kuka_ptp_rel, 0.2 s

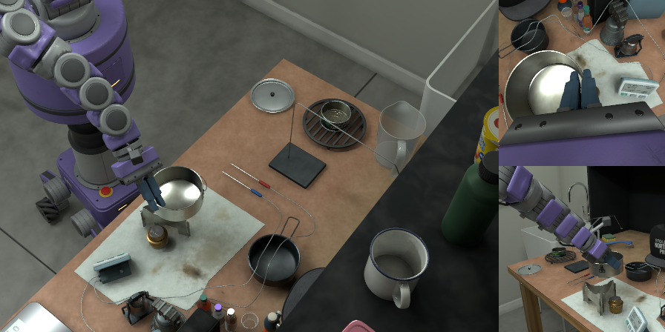R joints 4 11 37 30 23 -9 84, 618 -148 1038, 70 -5 -71, -5 -100 2, 8. Torso joints 197. Base. Camera 1353 -548 2306, -43 40 -81, 66 75 2

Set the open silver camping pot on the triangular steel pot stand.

PTP_REL {A1 6.33, A2 0.59, A3 0.03, A4 3.21, A5 -10.00, A6 -3.99, A7 9.85}
GRIP(0.1)
SET_base({forward 0.0, left 0.1, turn_left 0.05})
